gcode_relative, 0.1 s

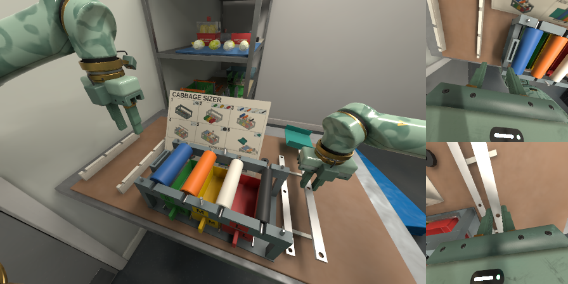R 522 -170 91, 0 -1 -100, -2 -100 1, 19. L 420 326 260, -1 0 -100, -4 -100 0, 44. Base. Head 18 39. Camera 193 26 459, 74 24 -63, 31 -95 0

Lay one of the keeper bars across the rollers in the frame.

T1 G91 G1 X-0.3 Y2.8 Z22.9 A0.1 B0.0 C-1.2 S0.0
